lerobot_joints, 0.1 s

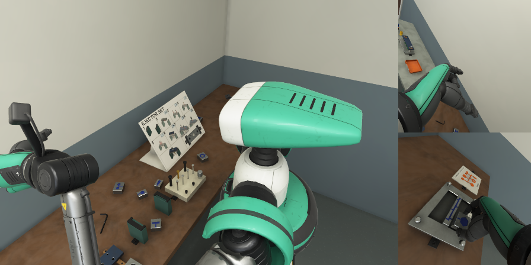R joints -27 63 43 53 34 -59 64, 170 -875 924, 9 -4 -100, -24 -97 1, 23, tips 15 20 124, 15 71 125, 6 45 63, -10 42 56, -22 42 51. L joints 71 60 -14 114 64 -82 115, 494 268 1479, 65 -73 -21, -71 -68 18, 72, tips 15 12 123, 16 -105 124, 6 -43 75, -10 -40 66, -21 -39 60. Torso joints 351. Base. Camera 29 540 1789, 24 -78 -57, -96 -29 0
{"right_j1.pos": -26.9, "right_j2.pos": 62.7, "right_j3.pos": 42.8, "right_j4.pos": 53.2, "right_j5.pos": 34.1, "right_j6.pos": -59.2, "right_j7.pos": 64.3, "right_grip.pos": 24, "right_thumb_x.pos": 14.9, "right_thumb_y.pos": 19.8, "right_thumb_z.pos": 124.2, "right_index_x.pos": 15.1, "right_index_y.pos": 71.1, "right_index_z.pos": 125.4, "right_middle_x.pos": 6.4, "right_middle_y.pos": 44.6, "right_middle_z.pos": 62.9, "right_ring_x.pos": -10.4, "right_ring_y.pos": 42.4, "right_ring_z.pos": 55.9, "right_little_x.pos": -21.9, "right_little_y.pos": 42.4, "right_little_z.pos": 51.1, "left_j1.pos": 71.4, "left_j2.pos": 60.4, "left_j3.pos": -14.1, "left_j4.pos": 114.3, "left_j5.pos": 64.4, "left_j6.pos": -82.5, "left_j7.pos": 115.3, "left_grip.pos": 75, "left_thumb_x.pos": 15.1, "left_thumb_y.pos": 12.3, "left_thumb_z.pos": 123.0, "left_index_x.pos": 15.5, "left_index_y.pos": -105.5, "left_index_z.pos": 123.8, "left_middle_x.pos": 6.3, "left_middle_y.pos": -43.4, "left_middle_z.pos": 74.8, "left_ring_x.pos": -10.1, "left_ring_y.pos": -39.7, "left_ring_z.pos": 66.1, "left_little_x.pos": -21.1, "left_little_y.pos": -38.8, "left_little_z.pos": 59.8, "t1.pos": 350.7, "forward.pos": 0.0, "left.pos": 0.0, "turn_left.pos": 0.0}

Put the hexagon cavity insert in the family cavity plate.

{"right_j1.pos": -26.8, "right_j2.pos": 62.7, "right_j3.pos": 42.5, "right_j4.pos": 53.0, "right_j5.pos": 33.5, "right_j6.pos": -58.9, "right_j7.pos": 65.0, "right_grip.pos": 8, "right_thumb_x.pos": 16.1, "right_thumb_y.pos": 38.5, "right_thumb_z.pos": 120.1, "right_index_x.pos": 17.3, "right_index_y.pos": 53.2, "right_index_z.pos": 120.9, "right_middle_x.pos": 6.4, "right_middle_y.pos": 44.6, "right_middle_z.pos": 62.8, "right_ring_x.pos": -10.6, "right_ring_y.pos": 42.6, "right_ring_z.pos": 55.6, "right_little_x.pos": -21.3, "right_little_y.pos": 41.5, "right_little_z.pos": 51.9, "left_j1.pos": 71.2, "left_j2.pos": 60.5, "left_j3.pos": -14.0, "left_j4.pos": 114.2, "left_j5.pos": 64.5, "left_j6.pos": -82.4, "left_j7.pos": 115.2, "left_grip.pos": 74, "left_thumb_x.pos": 15.0, "left_thumb_y.pos": 12.0, "left_thumb_z.pos": 123.1, "left_index_x.pos": 15.7, "left_index_y.pos": -105.6, "left_index_z.pos": 124.2, "left_middle_x.pos": 6.3, "left_middle_y.pos": -43.4, "left_middle_z.pos": 74.7, "left_ring_x.pos": -10.2, "left_ring_y.pos": -39.8, "left_ring_z.pos": 66.0, "left_little_x.pos": -20.7, "left_little_y.pos": -38.7, "left_little_z.pos": 59.7, "t1.pos": 350.8, "forward.pos": 0.1, "left.pos": 0.2, "turn_left.pos": 0.0}
